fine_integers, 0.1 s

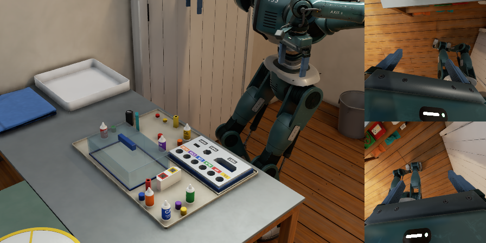R 305 -295 350, 0 0 -100, 0 -100 0, 110. L 257 401 340, 0 0 -100, 0 -100 0, 110. Base. Camera 1168 1531 985, -34 -78 -53, -92 40 0
30503,-29478,34972,-31407,0,-16,11000,25746,40083,34039,-31411,-7,-25,11000,0,0,0

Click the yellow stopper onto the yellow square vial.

30614,-29438,34971,-31413,1,1,11000,25853,40120,34007,-31416,-5,-4,11000,2034,1281,-432
